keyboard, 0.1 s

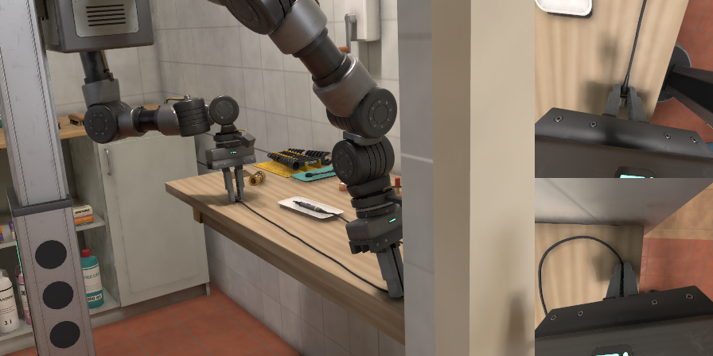R 169 428 908, 19 96 -20, -72 0 -70, 3. L -109 425 1481, 6 99 -13, -91 0 -42, 14. Base. Camera 443, -2 25 97, 100 8 0

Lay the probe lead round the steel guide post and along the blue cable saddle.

R> r5 x3 L> d1 r4 x14
